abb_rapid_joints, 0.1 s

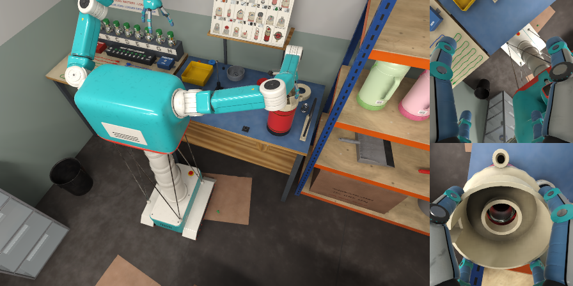R joints 45 102 -51 87 -76 84 -149, 372 -604 1058, 0 -2 -100, 84 -54 1, 113, tips 0 -63 124, 63 0 124, 0 63 123, -63 0 124. L joints 125 31 -67 70 -57 112 -14, 375 33 1339, -1 0 -100, 0 -100 0, 126, tips 0 73 123, 73 0 123, 0 -73 123, -73 0 123. Torso joints 495. Base. Camera -633 -616 2019, 52 22 -82, 30 -95 -6
T_ROB_R: MoveAbsJ [44.8,102.3,-50.7,86.8,-76.1,83.5,-148.8], vmax, fine, tool0;
T_ROB_R: g_MoveTo 113.1;
T_ROB_R: Set_thumb [0.0,-63.5,123.8];
T_ROB_R: Set_index [63.2,0.0,124.2];
T_ROB_R: Set_middle [0.0,63.0,123.5];
T_ROB_R: Set_ring [-63.0,0.0,124.2];
T_ROB_L: MoveAbsJ [125.2,30.7,-66.5,69.9,-57.2,111.7,-14.2], vmax, fine, tool0;
T_ROB_L: g_MoveTo 126.1;
T_ROB_L: Set_thumb [0.0,72.7,123.1];
T_ROB_L: Set_index [72.8,0.0,123.1];
T_ROB_L: Set_middle [0.0,-72.8,123.1];
T_ROB_L: Set_ring [-72.8,0.0,123.1];
Set_torso [494.8];
Set_base [0.0,0.0,0.0];

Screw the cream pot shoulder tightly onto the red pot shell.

T_ROB_R: MoveAbsJ [44.5,102.3,-50.8,87.0,-76.2,83.0,-148.7], vmax, fine, tool0;
T_ROB_R: g_MoveTo 98.1;
T_ROB_R: Set_thumb [0.0,-27.5,122.6];
T_ROB_R: Set_index [10.0,0.0,116.9];
T_ROB_R: Set_middle [0.0,8.1,115.4];
T_ROB_R: Set_ring [-9.5,0.0,116.9];
T_ROB_L: MoveAbsJ [125.2,30.7,-66.5,69.9,-57.2,111.7,-14.1], vmax, fine, tool0;
